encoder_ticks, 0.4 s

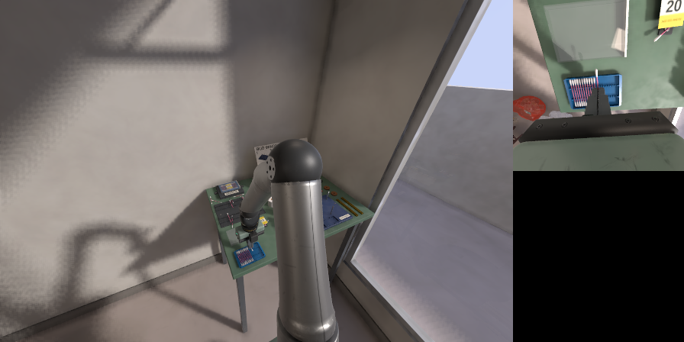R joints 20 26 14 124 -12 30 2, 450 -55 45, 1 0 -100, 2 -100 0, 1. Torso joints 535. Base. Camera 14 112 719, 77 -35 -53, -41 -91 0
2276,2349,2211,3461,1909,2392,2073,1,535,0,0,2048

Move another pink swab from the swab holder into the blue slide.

2276,2347,2211,3469,1909,2389,2072,0,535,0,0,2048
